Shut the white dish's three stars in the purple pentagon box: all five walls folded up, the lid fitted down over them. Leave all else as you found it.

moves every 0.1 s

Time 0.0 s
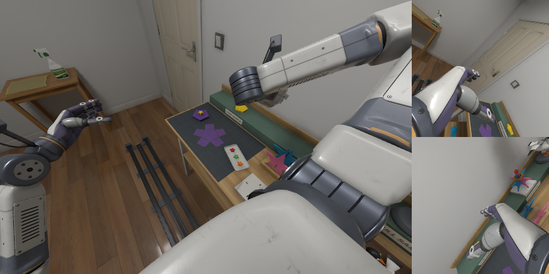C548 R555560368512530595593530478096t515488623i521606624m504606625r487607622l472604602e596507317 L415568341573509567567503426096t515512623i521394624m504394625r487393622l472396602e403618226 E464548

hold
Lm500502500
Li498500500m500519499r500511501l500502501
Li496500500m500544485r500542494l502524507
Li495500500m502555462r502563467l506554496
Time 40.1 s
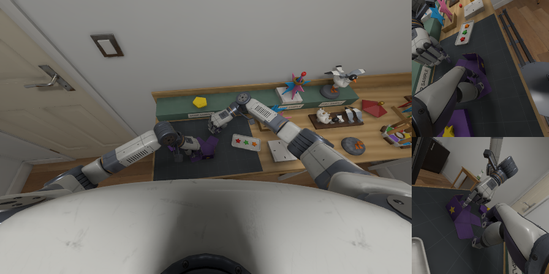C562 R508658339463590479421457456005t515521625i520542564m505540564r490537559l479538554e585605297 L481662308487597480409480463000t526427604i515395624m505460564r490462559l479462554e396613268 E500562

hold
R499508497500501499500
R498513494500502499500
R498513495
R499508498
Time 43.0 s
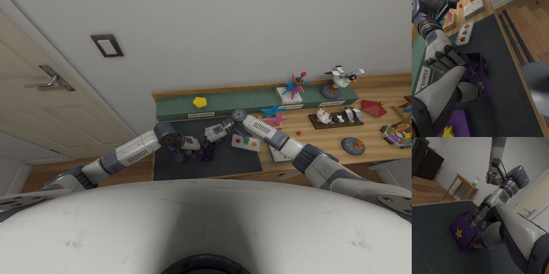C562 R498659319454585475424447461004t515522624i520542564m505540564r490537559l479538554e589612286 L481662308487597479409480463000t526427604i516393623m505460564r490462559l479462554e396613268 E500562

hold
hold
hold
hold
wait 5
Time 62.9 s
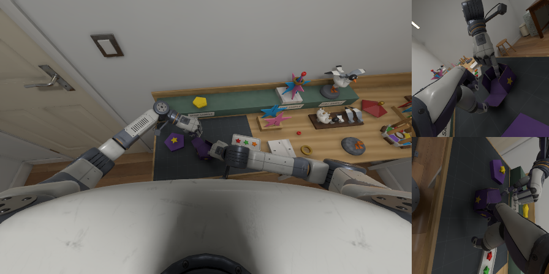C562 R520660309536591520415523547041t515520624i527610621m505540564r490537558l478537554e604610274 L491654331543589487415545527010t512483625i521458563m505460564r490462559l479462555e406612282 E500562

L509485488498500495500
L512488484498500495500
L514492482498500495500
L515500481498500496500
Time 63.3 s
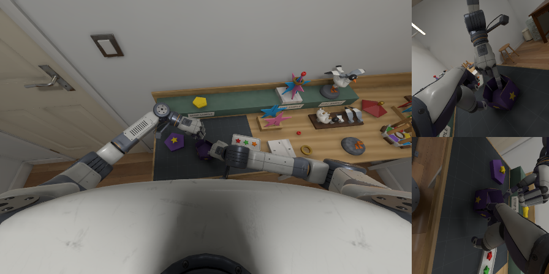C562 R520660309536591520415523548041t515520624i527610621m505540564r490537558l478537554e604610274 L496649325549586485418551527004t514478624i521458563m505460564r490462559l479462555e405613280 E500562

L514507482498500497500
L511512486
L508514490
L505515494
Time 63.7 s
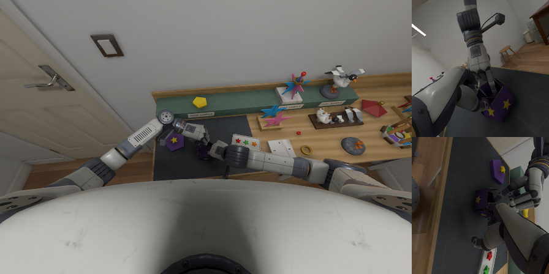C562 R520660309536591520415523548041t515520624i527610621m505540564r490537558l478537554e604610274 L500654319550585484419553526005t515479624i521458563m505460564r490462559l479462555e406616276 E500562

L503515497
L501513500
L500511500
L500509501
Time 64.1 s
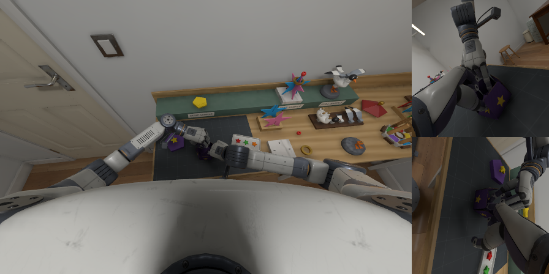C562 R520660309536591520415523548041t515520624i527611621m505540564r490537558l478537554e604610274 L500659319550585484419553526004t515478624i521458563m505460564r490462559l479462555e408618275 E500562

L500507501
hold
hold
hold
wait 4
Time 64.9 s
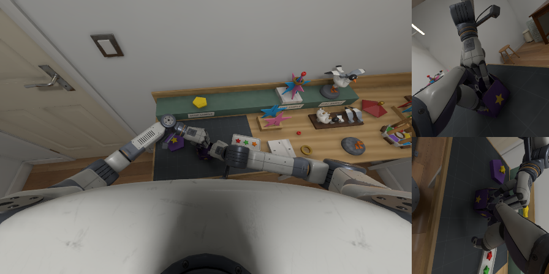C562 R520660309536591520415523548041t515520624i526611621m505540564r490537558l478537554e604610274 L500660319550585484419553526003t515477624i521458563m505460564r490462559l479462555e409618275 E500562

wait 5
R502504500
R501494500
R501481500
R500464500
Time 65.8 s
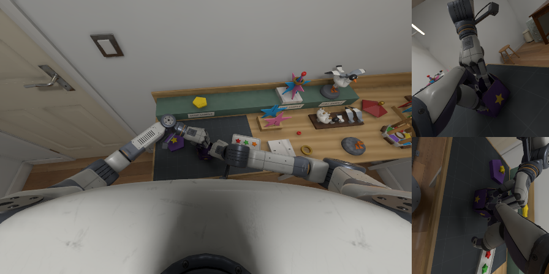C563 R520657308538591519416525547041t515520624i529610621m505540564r490537558l478537554e604609275 L500660319550585484419553526003t515476624i521458563m505460564r490462559l479462555e409618274 E500562

R505456498 L499501500
R520461497500503501500 L499496501
R534472500500508503500 L498491503
R537484508500513506500e536474483 L496487506
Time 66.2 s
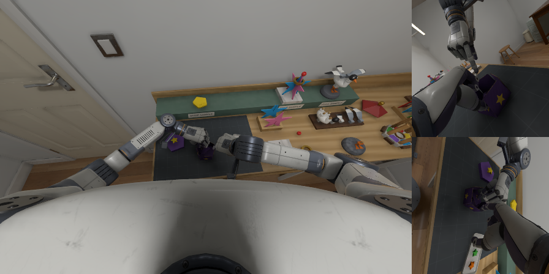C563 R527642308537591518418524552041t515520624i529610621m505540564r490537558l478537554e610604275 L500658320550585484419553526004t515478624i521458563m505460564r490462559l479462555e408617275 E500562

R531492517500516509500 L493486509
R524498520500517510500 L490488513
R520502519500518509500 L488491515
R518504517500518509500 L486491517
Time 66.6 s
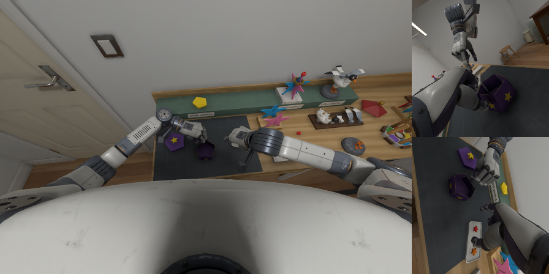C563 R538640314528595510429514569041t515520624i529610621m505540564r490537558l478537554e620596268 L496654324550585484419553526005t515479624i521458563m505460564r490462559l479462555e407615277 E500562

R518505516501518510500 L485488517500499500500
R518506515501517510500 L482479514500496501500e484488504
R518506515501518510500 L478472509499492503500
R517505515500518509500 L473474504499487504500
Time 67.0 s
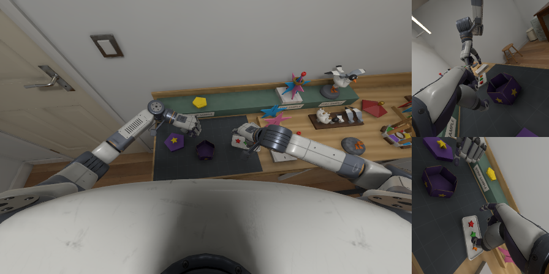C563 R544642321516599505448505585041t515520624i529610621m505540564r490537558l478537554e624593262 L489646330550586486417551521005t515479624i521458563m505460564r490462559l479462555e400611278 E500562

R518505515500518509500 L471481500499483505500
R517505514501517509500 L473489498499482506500
R517505514501516509500 L477493499499482506500
R513504511501513507500 L480497499499482505500
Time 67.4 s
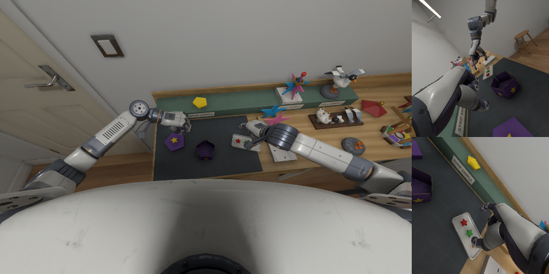C562 R551644327504600503469499595041t515520624i529610621m505540564r490537558l478537554e627591257 L478640330545589497411545500005t515479624i521458563m505460564r490462559l479462555e388606269 E500562

R510503508500510505500 L481499499499482505500
R505501504 L481499499499482506500
R502501501500502501500 L481499499499482506500
R500500500 L482499499499481506500
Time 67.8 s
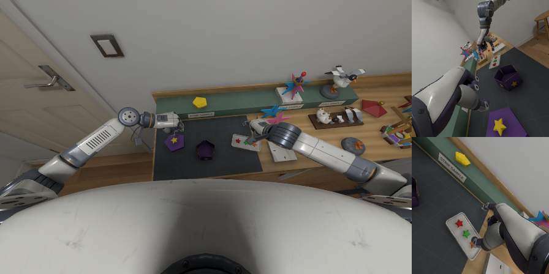C563 R553645329500600502478498598041t515520624i529610621m505540564r490537558l478537554e628591256 L470639330537593506410537476005t515479624i521458563m505460564r490462559l479462555e379600261 E500562

L482499499499481505500
L482499499499482505500
L482499499498482506500
L483499499498483506500
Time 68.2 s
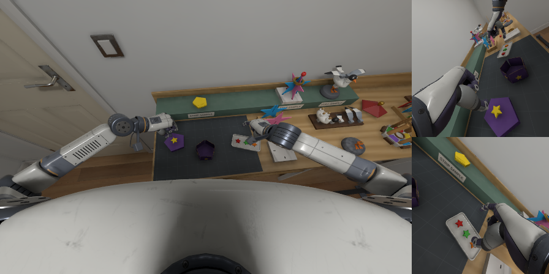C563 R553645329500600503479497598041t515520624i529610621m505540564r490537558l478537554e628591256 L462639330527595512417530453005t515478624i521458563m505460564r490462559l479462555e373593255 E500562

L484499500499484505500
L487499500499487504500e495495490
L491499500500490503500e497498493
L495500500500494502500
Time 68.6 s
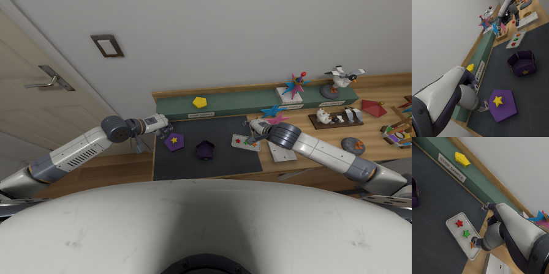C562 R553645329500600503478497598041t515520624i529610621m505540564r490537558l478537554e628591256 L456639330519597516426525438005t515479624i521458563m505460564r490462559l479462555e371591251 E500562

hold
hold
hold
Lt500501500i499502504m500500501
Lt500506501i499505526m500502512
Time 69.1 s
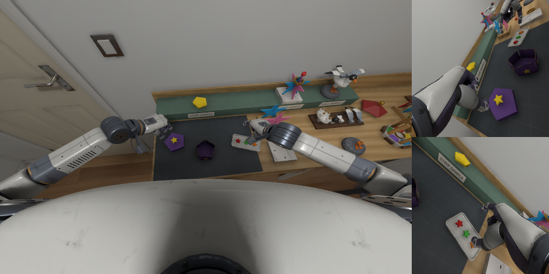C563 R553645329500600503478497598041t515520624i529610621m505540564r490537558l478537554e628591256 L456639330518597516427524436005t515479624i521459564m505460564r490462559l479462555e371591250 E500562

Lt500517501i501487552m500490540r500500502
Lt500526500i503449556m500459556r500500503l500500502
Lt500526498i503437534m502436545r500498506
Lt500517497i502453507m501445520l500499504
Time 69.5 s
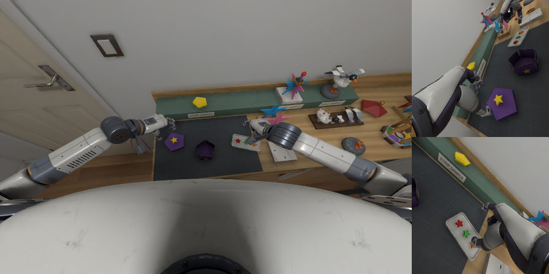C563 R553645329500600503478497598041t515520624i529610621m505540564r490537558l478537554e628591256 L456639330518597516427524436068t515504625i523417628m506424623r491462562l479462556e371591250 E500562

Lt500508498m500471502
Li501491498m500490499
Li500495499r500499501
Lm500498500
Rt500499500
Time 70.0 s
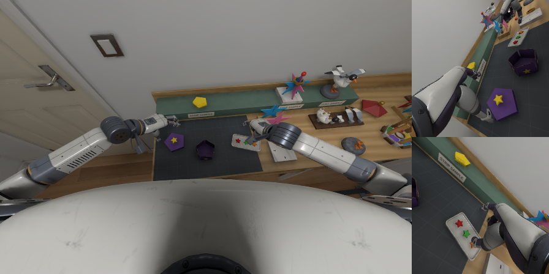C563 R553645329500600503478497598041t515520624i529610621m505540564r490537558l478537554e628591256 L456639330518597516427524436096t515512623i524395624m506394625r491460566l479461559e371591250 E500562

Rt500493501i498499501m500499512r500501501
Rt500481501i497497502m500510540r500501503l500500501
Rt500473499i496495503m500541556
Rt500476498i497497503m501564545r500502505l501501504
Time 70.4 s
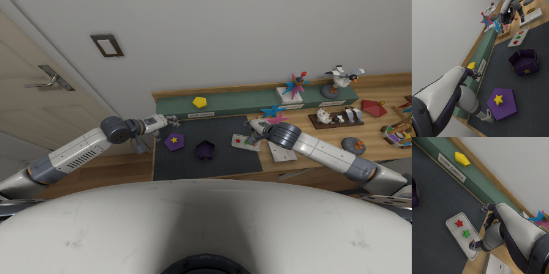C563 R553645329500600503478497598062t515502625i526608623m505550606r490538561l478537555e628591256 L456639330518597516427524436096t515512623i523395625m506394625r491460566l479461559e371591250 E500562

Rm501555520r500501504
Rm501528502
Rm501510499
Rr500501501l501501501
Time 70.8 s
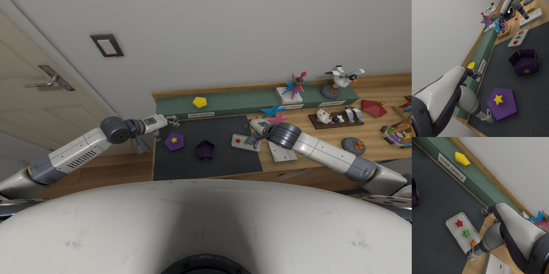C563 R553645329500600503478497598096t515488623i524605625m506604625r490539565l478538559e628591256 L456639330518597516427524436096t515512623i523395625m506394625r491460566l479461559e371591250 E500562

Rm500502500r500501501
R500501500t500513501i500491501m500491500r500501501l500501501
R500503500t500516501i500488501m500488500
R500506500t500514501i500488500m500488500
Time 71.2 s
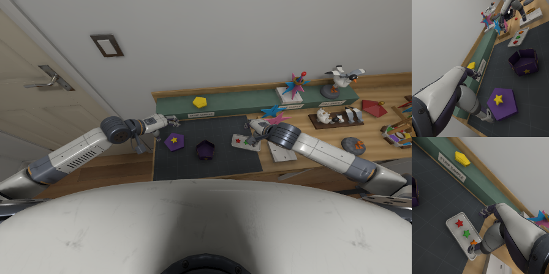C563 R553646329500600503478497598079t515501624i524594626m506596625r490540566l479539560e627591256 L456639330518597516427524436096t515512623i523395625m506394625r491460566l479461559e371591250 E500562

R500509500t500512500i500491499m500488500
R500511500t500514500i500490500m500488500
R499513500t500513500i500488500m500488500
R499515500t500511500i500488500m500488500
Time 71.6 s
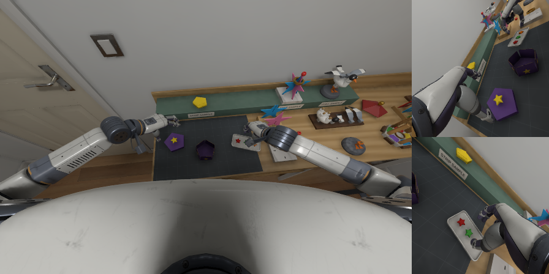C563 R553650329500600503478497598050t515516625i524581626m506581625r490540566l478539560e627593255 L456639330518597516427524436096t515512623i523395625m506394625r491460566l479461559e371591250 E500562

R500515500t500509500i500488500m500488500e497503500
R500513501t500509500i500488500m500488500
R500511501t500505499i499496499m500497499
R499510500t500499500i500498500m500499500
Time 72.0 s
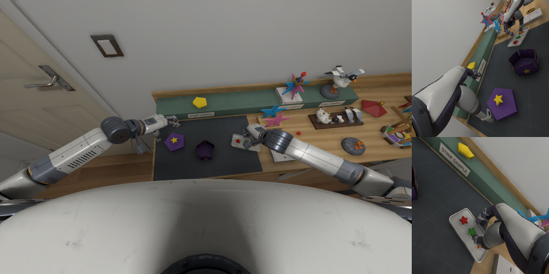C563 R553656329500600503478497598030t515525624i524569625m506570625r490540566l478539560e625595255 L456639330518597516427524436096t515512623i523395625m506394625r491460566l479461559e371591250 E500562

R500507500t501506498i499496499m500496499
R500505500t502523493i499487497m499487496r500500497l501500498
Rt500501500i500500501m500499500r499500500l501500500
R500501500t501510498i500495499m500495499r500500499l500500499
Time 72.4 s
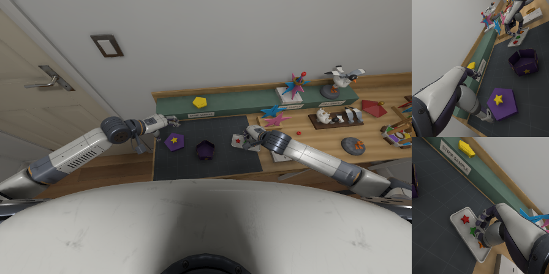C563 R553658329500600503478497598014t516535622i523564625m506564624r490540565l479539559e625596255 L456639330518597516427524436096t515512623i523395625m506394625r491460566l479461559e371591250 E500562

Rt499489504i501505502m500504503r500500502l500500501
hold
Rt499491502r500500501
R500503500
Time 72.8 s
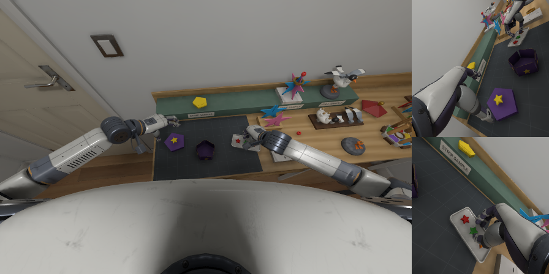C563 R553658329500600503478497598024t515528624i524566626m506566626r490540566l479539560e625596255 L456639330518597516427524436096t515512623i523395625m506394625r491460566l479461559e371591250 E500562

R501508500500499500500
R500511499
R501511499
R500509499
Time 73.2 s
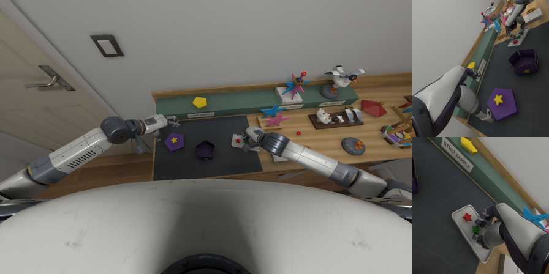C563 R553662329500600503478498597024t515527624i524566626m506566626r490540566l479539560e624597254 L456639330518597516427524436096t515512623i523395625m506394625r491460566l479461559e371591250 E500562

R500507500
hold
hold
R500501500
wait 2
R500502500t500505500i500493499m500494499
hold
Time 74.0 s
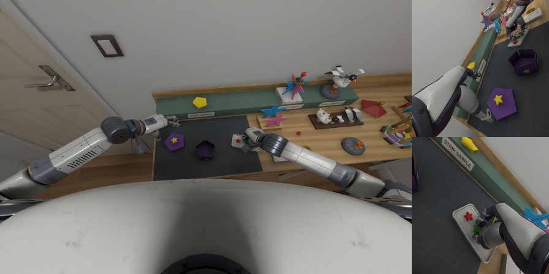C562 R553663329500600503478497597023t515527624i524565626m506565626r490540566l479539560e624597254 L456639330518597516427524436096t515512623i523395625m506394625r491460566l479461559e371591250 E500562

R500503500t500505500i500494500m500495500
Rt500505500i500496500m500496500
Rt501506500i500496500m500496500
Ri500495500m500495500
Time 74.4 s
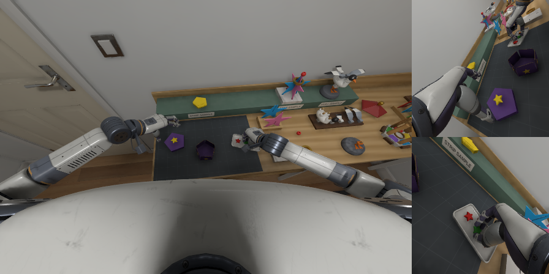C562 R553663329500600502478498597014t514530625i524558625m506559625r490540566l479539560e624597254 L456639330518597516427524436096t515512623i523395625m506394625r491460566l479461559e371591251 E500562

Rt501502499i500495500m501500500
Rt501507498i499499499m500499499
Rt501511497i499498498m500497498r500500497l500500498
R501502501l501500497
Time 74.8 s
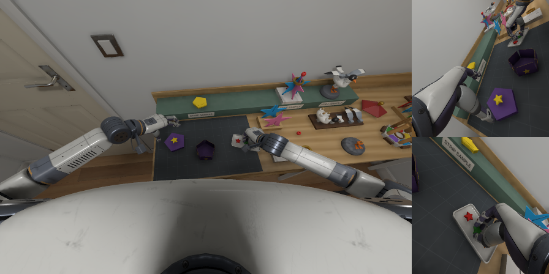C562 R553663329500600502478498597012t514531625i524557625m506558625r490540565l479539559e624597254 L456639330518597516427524436096t515512623i523395625m506394625r491460566l479461559e371591251 E500562

R501499501i499497499r500500497
R500495501i499496499r500500497l501500497
R497485500
R493476498500499500500r500500497l500500498
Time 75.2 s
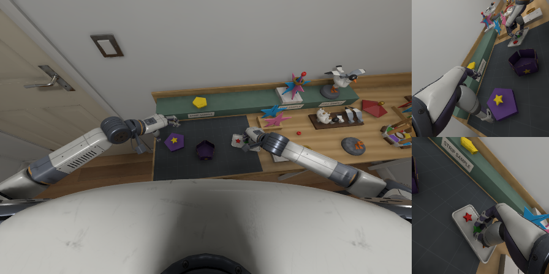C563 R553661328500600502478498597011t515532625i524558625m506558625r490540561l479539555e624597254 L456639330518597516427524436096t515512623i523395625m506394625r491460566l479461559e371591250 E500562

R486466496500498500500r500500497l500500498
R478462494500497500500
R465471491500493500500
R454486488500488500500r500501499l500501499e481518519
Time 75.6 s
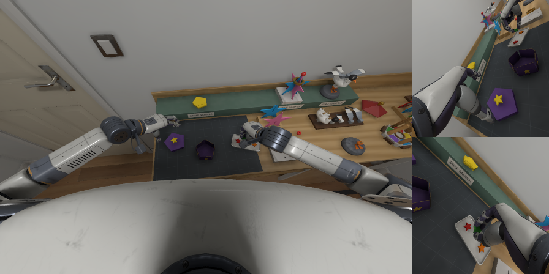C563 R544647326500600503473497596011t515532625i524558625m506558625r490540559l479539553e623597258 L456639330518597516427524436096t515512623i523395625m506394625r491460566l479461559e371591250 E500562

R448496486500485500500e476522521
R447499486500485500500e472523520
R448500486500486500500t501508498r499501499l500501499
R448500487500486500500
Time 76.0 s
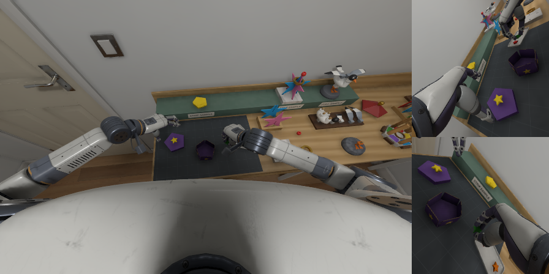C563 R523646320499600503454497589011t515532625i524558625m506558625r490541558l478541553e612607266 L456639330518597516427524436096t515512623i523395625m506394625r491460566l479461559e371591250 E500562

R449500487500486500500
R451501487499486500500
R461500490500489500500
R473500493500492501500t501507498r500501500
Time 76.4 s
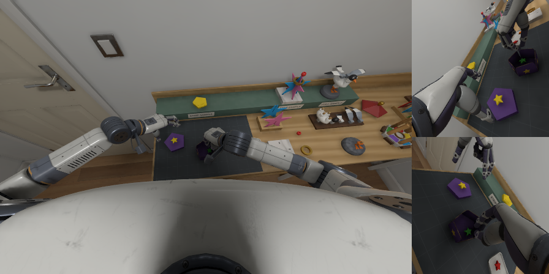C563 R504646316499600502438498579001t515538623i523554624m506555624r490541557l478541552e598614273 L456639330518597516427524436096t515512623i523395625m506394625r491460566l479461559e371591250 E500562

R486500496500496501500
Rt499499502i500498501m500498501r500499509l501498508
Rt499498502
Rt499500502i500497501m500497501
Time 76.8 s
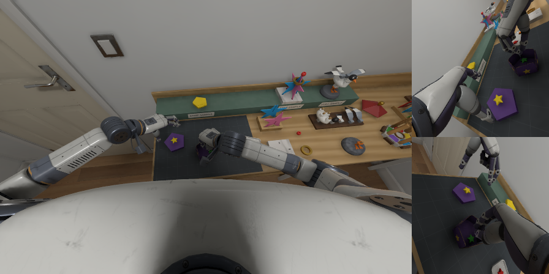C563 R500646315499600502435497576000t515539624i523553625m506554625r490540564l479539558e596615274 L456639330518597516427524436096t515512623i523395625m506394625r491460566l479461559e371591250 E500562

Rt500500501i501500500m500502500
R503500501500503500500t500488500i500514500m500514500
R508500503500507500500i500512499
R515500506500512500500i500512500
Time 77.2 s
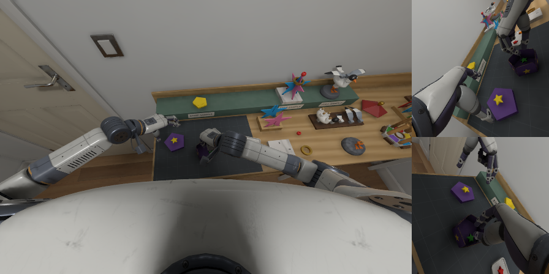C563 R502646315499600502439498579016t515531625i524561625m506564625r490541566l479539560e596615273 L456639330518597516427524436096t515512623i523395625m506394625r491460566l479461559e371591250 E500562

R521500508500515500500
R524500509500518500500
R525500509500519500500
R524500509500519500500
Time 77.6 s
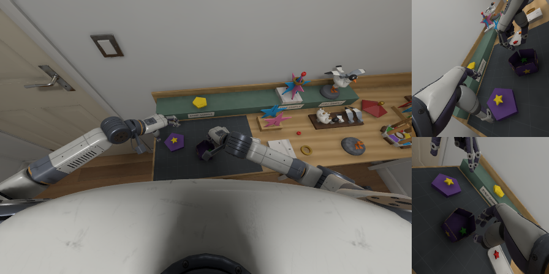C563 R510646319499600502459497591024t515527624i524566626m506567625r490541566l479539560e598616268 L456639330518597516427524436096t515512623i523395625m506394625r491460566l479461559e371591250 E500562

R525500509500520500500
R525500510500520500500
R525500509500519499500
R524500509500519499500e501501496
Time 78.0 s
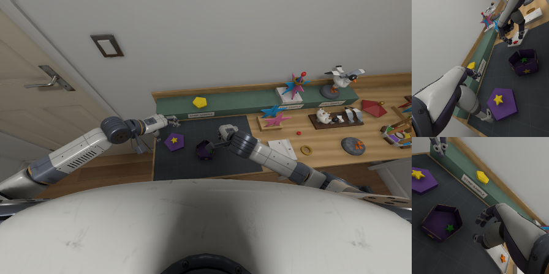C563 R521646322499600502485498599025t515527624i524566626m506567625r490541566l479539560e600617264 L456639330518597516427524436096t515512623i523395625m506394625r491460566l479461559e371591250 E500562

R524500509500519500500
R525501510500519500500
R527503510500519500500
R529512511500516499500
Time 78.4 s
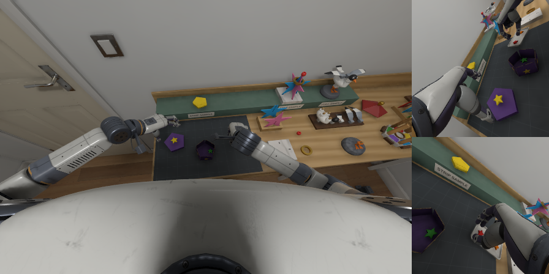C563 R531647326500600502512498599025t515527624i524566626m506567625r490541566l479539560e600617261 L456639330518597516427524436096t515512623i523395625m506394625r491460566l479461559e371591250 E500562

R531525512500511499500
R527528510
R520524508
R511514504
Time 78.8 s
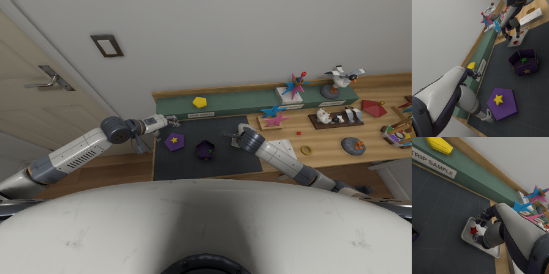C563 R542656330501600502522498598025t515527624i524566626m506567625r490541566l479539560e604616257 L456639330518597516427524436096t515512623i523395625m506394625r491460566l479461559e371591250 E500562

hold
hold
hold
hold
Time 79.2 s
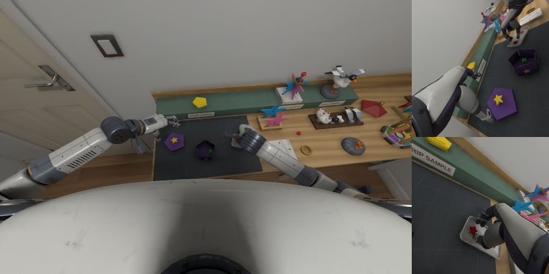C563 R543658331501600502522497598025t515527624i524566626m506567625r490541566l479539560e605615256 L456639330518597516427524436096t515512623i523395625m506394625r491460566l479461559e371591250 E500562

R499505500e501499501
R499510500
R499512501
R499511500
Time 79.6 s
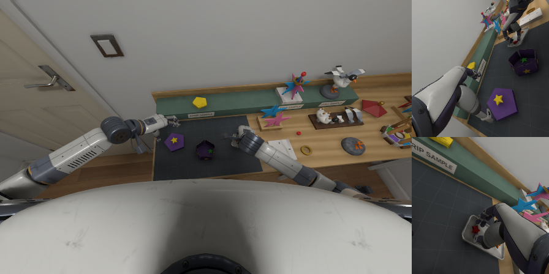C563 R543661331501600502522497598025t515527624i524566626m506567625r490541566l479539560e605616256 L456639330518597516427524436096t515512623i523395625m506394625r491460566l479461559e371591250 E500562

R499508500
R500505500
R500503500
hold
hold
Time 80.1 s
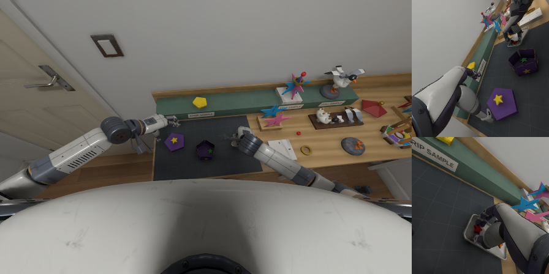C562 R542663331501600502522498598024t515527624i524566626m506567625r490541566l479539560e605616256 L456639330518597516427524436096t515512623i523395625m506394625r491460566l479461559e371591250 E500562

Rt500499500
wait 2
Rt500504500i500494500m500495500
hold
Ri500494500m500495500
Rt500504500i500494500m500495500
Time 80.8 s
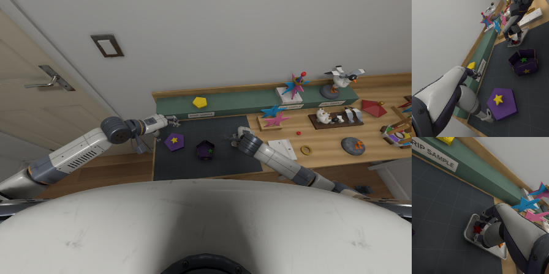C562 R542663331501600502522498598016t515530624i524560626m506561625r490541566l479539560e605616256 L456639330518597516427524436096t515512623i523395625m506394625r491460566l479461559e371591251 E500562

Rt500504500i500494500m500495500
Rt500504500i500494500m500495500
Rt500501500i499497499m500499500
Rt501506498i499496498m500499499r500500499l500500499
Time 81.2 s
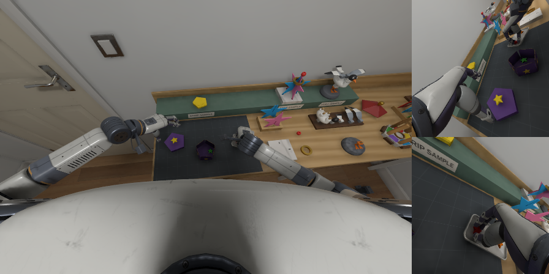C562 R542663331501600502522498598012t515530625i524557626m506558626r490541566l479539560e605616256 L456639330518597516427524436096t515512623i523395625m506394625r491460566l479461559e371591250 E500562

Rt501509497m500498498r500500497l500500497
Rl501500497
Rt501509498i499495499m500497499r500500497
Rr500500497l501501497
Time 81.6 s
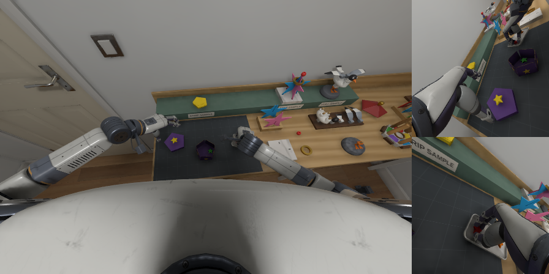C562 R542663331501600502522498598011t515531624i524557626m506558625r490540563l479539557e605616256 L456639330518597516427524436096t515512623i523395625m506394625r491460566l479461559e371591251 E500562

hold
Rr500500497l500500498
Rr500501497l500500498
hold
hold
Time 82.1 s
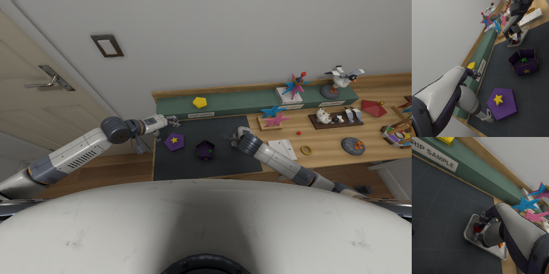C562 R542663331501600502522497598011t515531624i524557626m506558625r490541558l479540553e605616256 L456639330518597516427524436096t515512623i523395625m506394625r491460566l479461559e371591250 E500562

Rr500501498l500501499
R500500501
R500497501
R499491500
R497482499
